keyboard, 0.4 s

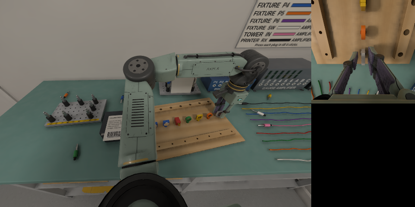R 311 411 358, 0 100 0, -21 0 98, 25. Base. Camera 452, 0 70 71, 100 0 0

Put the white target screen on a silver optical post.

> f1 s1
